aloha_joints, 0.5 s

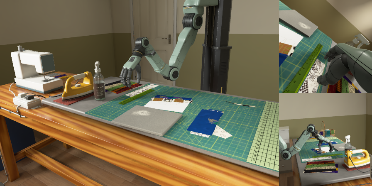R joints -24 25 116 10 -105 -10, 573 280 74, 0 0 -100, 77 64 0, 73, tips 20 10 149, 27 102 150, 5 102 150, -16 102 145. Torso joints 599. Camera 758 1589 454, -16 -93 -32, -98 18 -4
[-0.422, 0.435, 2.024, 0.174, -1.825, -0.176, 0.63, 0.020, 0.010, 0.149, 0.027, 0.102, 0.150, 0.005, 0.102, 0.150, -0.016, 0.102, 0.145, 0.599]

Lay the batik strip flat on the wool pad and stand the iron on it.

[-0.422, 0.358, 1.988, 0.170, -1.714, -0.196, 0.63, 0.020, 0.010, 0.149, 0.028, 0.102, 0.150, 0.005, 0.102, 0.150, -0.016, 0.102, 0.145, 0.599]
